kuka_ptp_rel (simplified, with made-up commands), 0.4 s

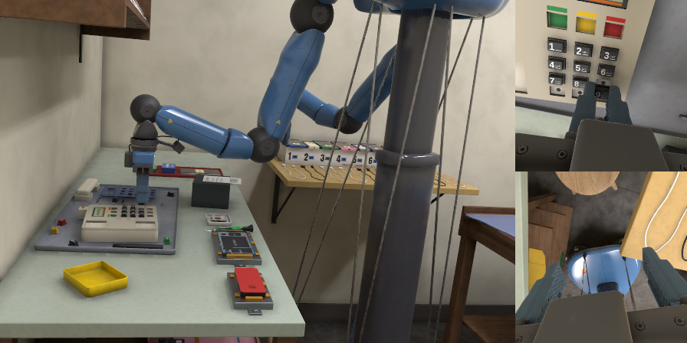R joints -17 28 86 0 -114 17, 568 -66 136, 0 0 -100, 0 -100 0, 94. L joints 74 11 100 0 -111 -8, 195 616 73, 0 0 -100, 92 -40 0, 16. Torso joints 751. Base. Camera -1040 1138 441, 80 -57 -21, -56 -82 8

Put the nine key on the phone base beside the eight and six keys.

R: PTP_REL {A1 0.07, A2 0.01, A3 -0.06, A4 0.04, A5 0.04, A6 -0.06}
L: PTP_REL {A1 -0.28, A2 -0.58, A3 0.40, A4 0.06, A5 0.47, A6 1.69}
L: GRIP(12.4)
